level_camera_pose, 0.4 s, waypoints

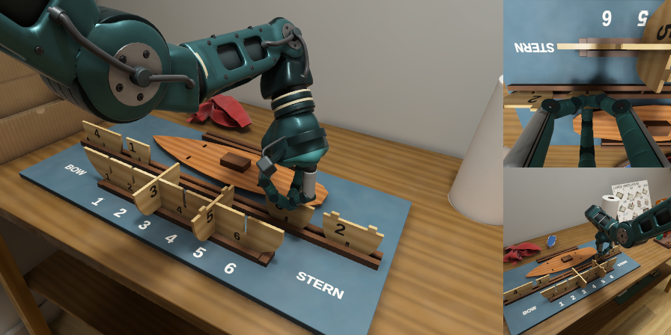R 72 376 456, 0 100 0, -49 0 87, 1, tips 0 -7 150, 6 3 151, -11 6 152. Camera 452, 2 56 82, 100 -3 0
R518594364500600500451500587001t500500500i500500500m500500500

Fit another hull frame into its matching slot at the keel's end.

R518589364500600500448500586021t500520487i475486478m530483476
